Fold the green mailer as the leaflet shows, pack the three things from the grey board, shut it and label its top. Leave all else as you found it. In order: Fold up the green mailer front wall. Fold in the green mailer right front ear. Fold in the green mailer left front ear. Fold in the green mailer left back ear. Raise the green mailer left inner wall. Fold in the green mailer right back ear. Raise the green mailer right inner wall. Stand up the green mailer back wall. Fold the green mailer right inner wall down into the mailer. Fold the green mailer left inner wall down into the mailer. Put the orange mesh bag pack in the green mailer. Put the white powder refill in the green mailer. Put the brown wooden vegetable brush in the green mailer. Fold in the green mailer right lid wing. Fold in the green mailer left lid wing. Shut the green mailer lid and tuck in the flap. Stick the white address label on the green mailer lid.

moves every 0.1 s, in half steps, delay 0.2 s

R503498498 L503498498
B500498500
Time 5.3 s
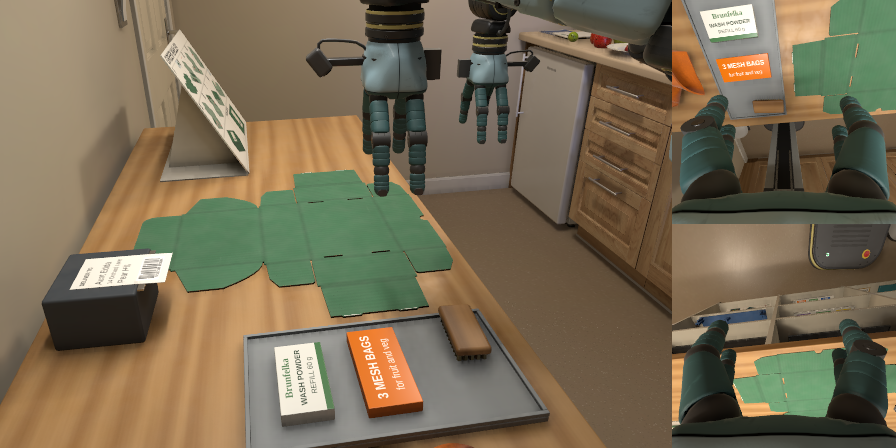C526 R564574504500600500504500400112t519434631i519566631m481566631r481434631e633487517 L511553400500600500496500600112t519566631i519434631m481434631r481566631e561509343

B499492501
B498484503
B498475505
B497468506
L502500506 B496461506
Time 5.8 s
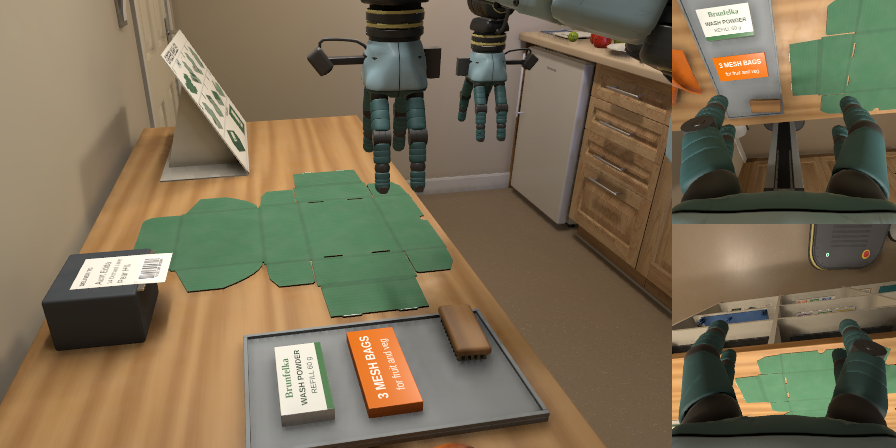C526 R564573507500600500504500400112t519434631i519566631m481566631r481434631e633487520 L512553403500600500495500600112t519566631i519434631m481434631r481566631e562509346

B496455507
B495450509
B495446510
B495443510
B495440510
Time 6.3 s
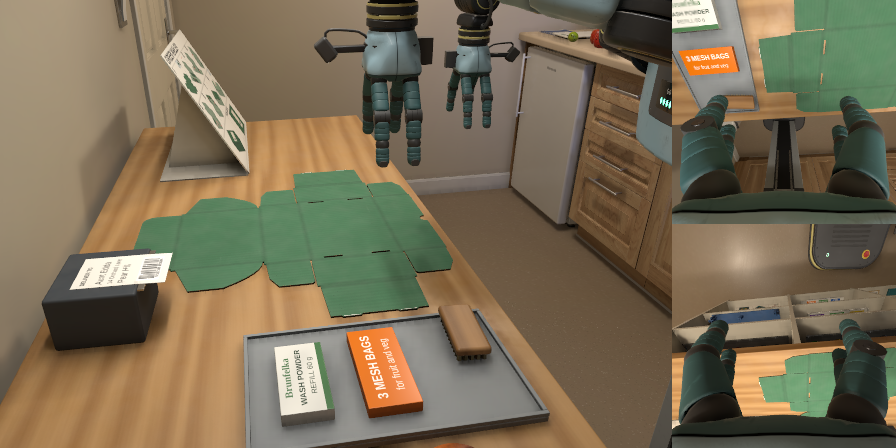C526 R562574529500600500507500400112t519434631i519566631m481566631r481434631e631487542 L513553424500600500493500600112t519566631i519434631m481434631r481566631e564509366

B494439510
B494439510
B495441510
R502498496 B495443510
B495446509
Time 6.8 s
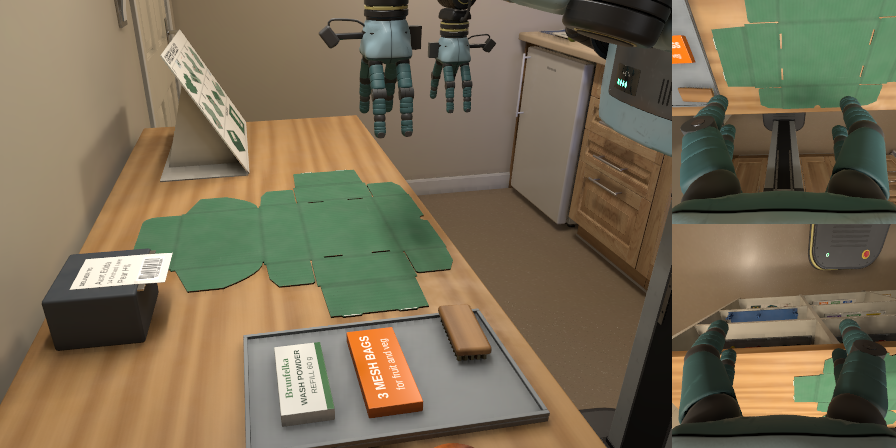C526 R559574560500600500511500401112t519434631i519566631m481566631r481434631e627487574 L514553453500600500489500599112t519566631i519434631m481434631r481566631e567509396

B495451508
B496457508
B496462507
B497469505
B498477504
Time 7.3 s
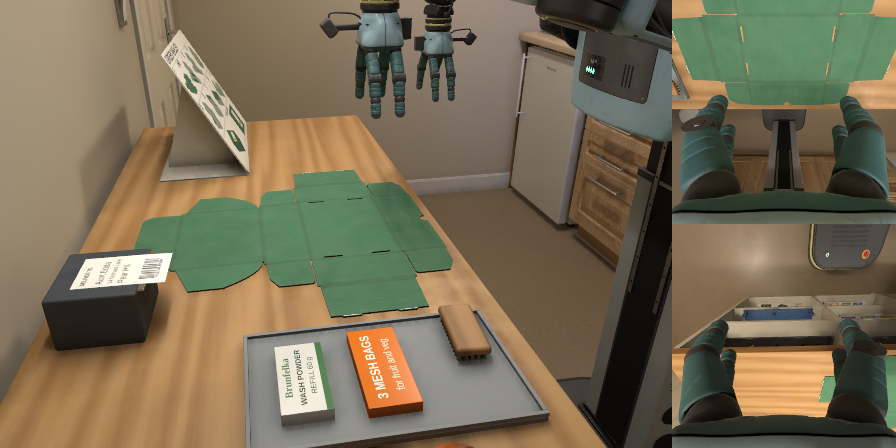C526 R555574584500600500514500401112t519434631i519566631m481566631r481434631e622487602 L513553476500600500485500599112t519566631i519434631m481434631r481566631e569509422

B499485503
B499492501
hold
hold
hold
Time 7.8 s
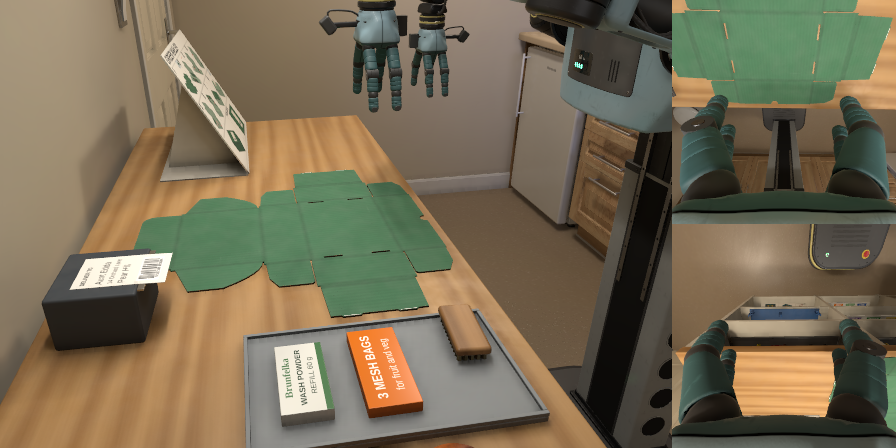C526 R554574592500600500515500401112t519434631i519566631m481566631r481434631e620487613 L513553483500600500484500599112t519566631i519434631m481434631r481566631e570509432

hold
hold
hold
hold
hold
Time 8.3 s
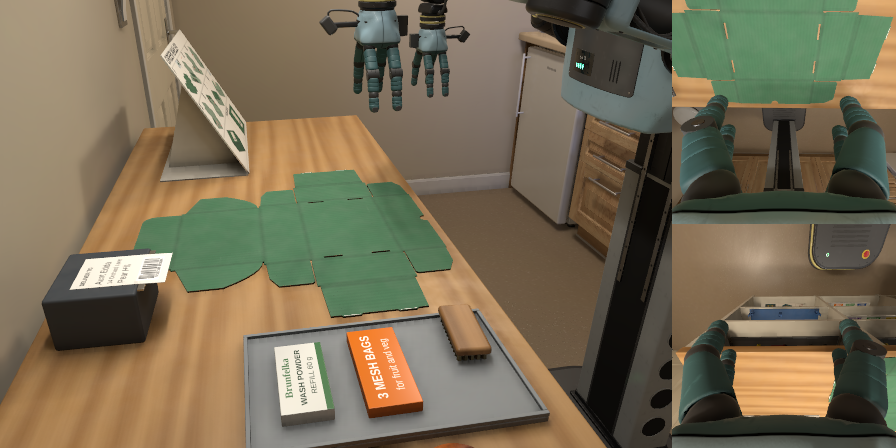C526 R554574592500600500515500401112t519434631i519566631m481566631r481434631e620487613 L513553483500600500484500599112t519566631i519434631m481434631r481566631e569509432

hold
hold
hold
hold
hold
hold
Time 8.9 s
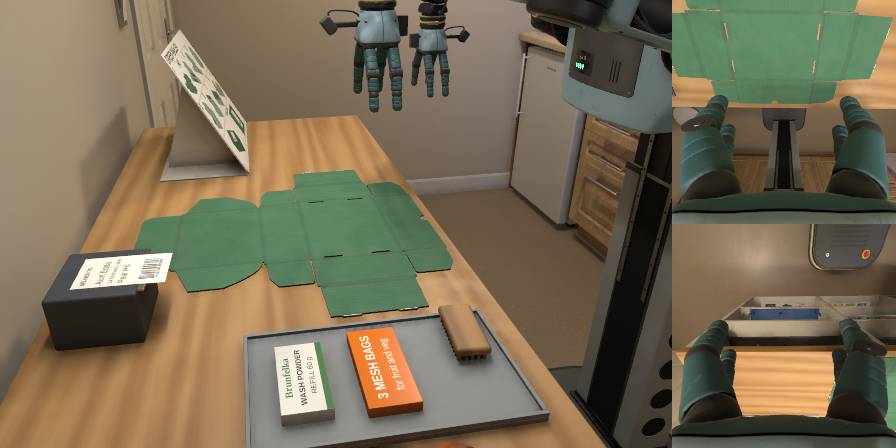C526 R554574592500600500515500401112t519434631i519566631m481566631r481434631e620487613 L513553483500600500484500599112t519566631i519434631m481434631r481566631e569509432

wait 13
R503502498
R504510495497496499500e495520515
R505522490493492500500e497538528
R505534482489488498500e494558542
R503546472487484499500e485576547
R502556458486478497500e474596552
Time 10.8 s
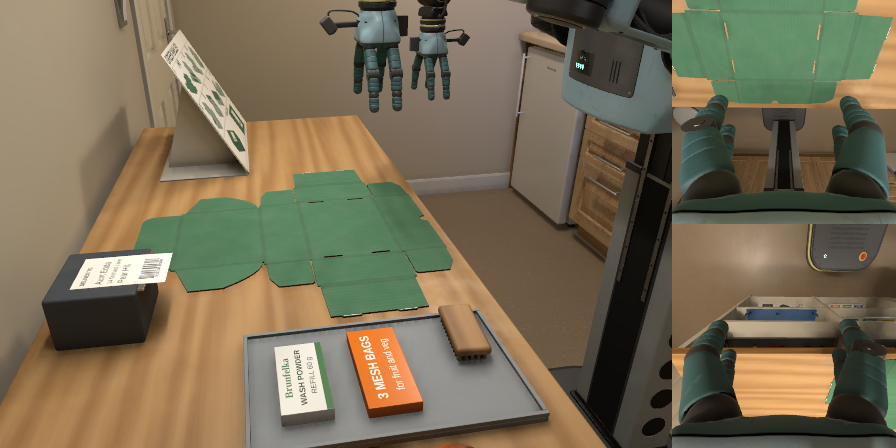C526 R554576591501600497518497402112t519434631i519566631m481566631r481434631e620490615 L513553483500600500484500599112t519566631i519434631m481434631r481566631e569510432

R497562440485470498500e460612549
R492566420486462500500e444626543
R488564399488454503500e425630527
R483558380493446507500e405628511
R480548364497438514500e391626489
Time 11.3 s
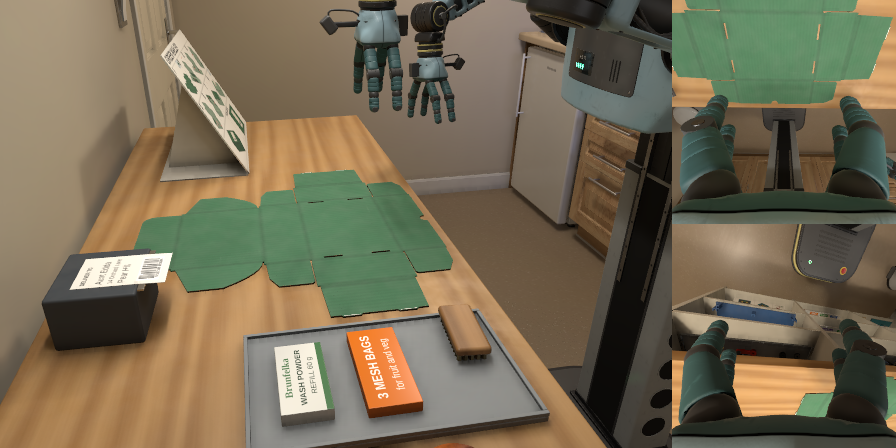C526 R553590579504599486539486409112t519434631i519566631m481566631r481434631e614511626 L513553483500600500484500599112t519566631i519434631m481434631r481566631e569509432

R479536352501432521500e376614465
R482522345504428526500e369594443
R482506345512426533500e360564421
R485494350515428538500e364540406
R491484359516432544500e375516397
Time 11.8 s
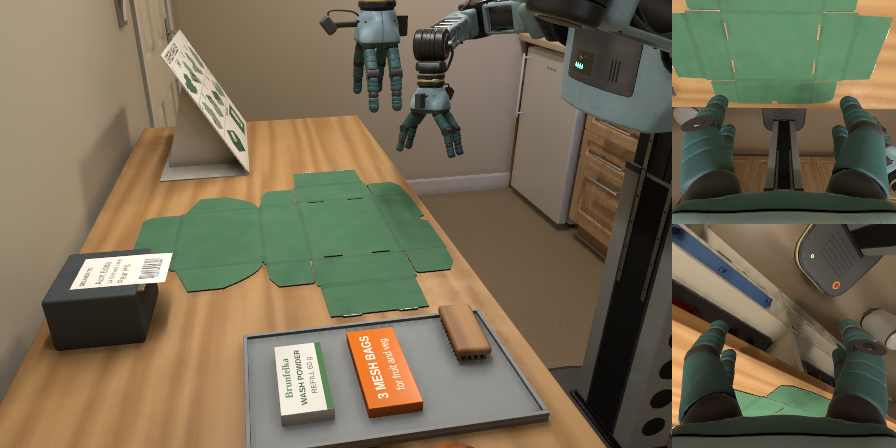C526 R548600547499599488580493441112t519434631i519566631m481566631r481434631e589539623 L513553483500600500484500599112t519566631i519434631m481434631r481566631e569509432

R497476372517436546500e391498396
R500472388517442546500e408484397
R504470405516448544500e427476404
R506472420514456541500e443470411
R507476436511464536500e459476429
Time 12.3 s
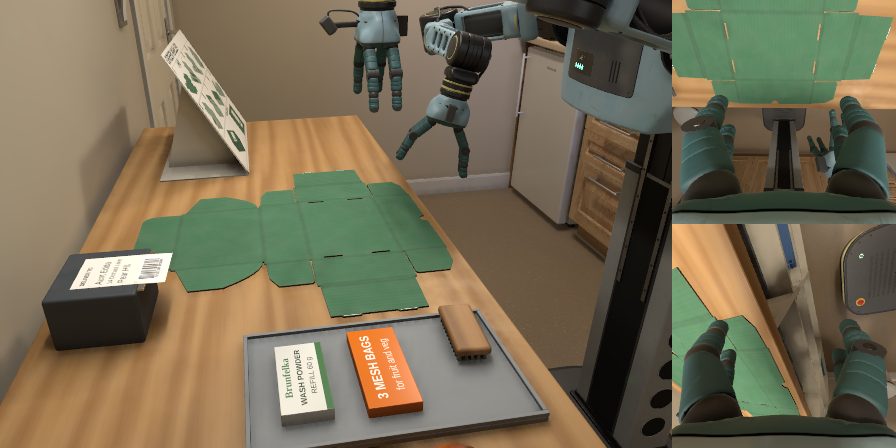C526 R545596518470595494595529489112t519434631i519566631m481566631r481434631e561543600 L513553483500600500484500599112t519566631i519434631m481434631r481566631e570509432

R507482455509474525500e473478446
R506488472505484516500e484484467
R503494486503492508500
hold
hold
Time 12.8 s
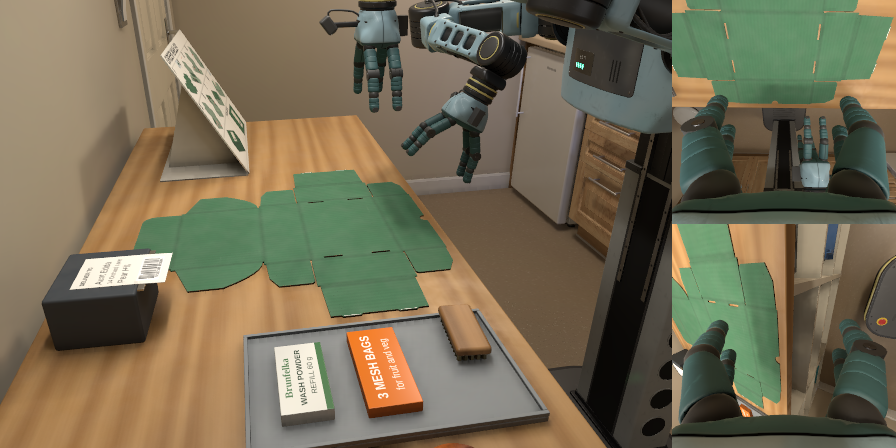C526 R545591506451587493586549513112t519434631i519566631m481566631r481434631e552537584 L513553483500600500484500599112t519566631i519434631m481434631r481566631e569509432

R503498501
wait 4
R504498500
hold
hold
hold
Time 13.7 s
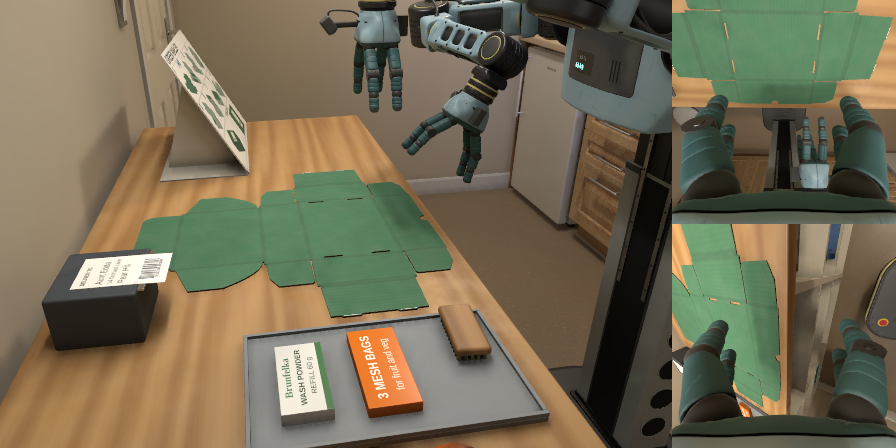C526 R545591506451587492586550514112t519434631i519566631m481566631r481434631e551537583 L513553483500600500484500599112t519566631i519434631m481434631r481566631e569509432

R502506496t500509500i500491500m500491500r500509500 L486534483499500506500
R502514492502502499500t500512500i500488500m500488500r500512500 L470570464499500510500
R502520489t500511500i500489500m500489500r500511500 L459596450499500513500
R503520486498500501500t500511499i500490499m500490499r500510499 L457600447499500513500
R504520488t500511500i500489500m500489500r500511500 L457600447497500514500
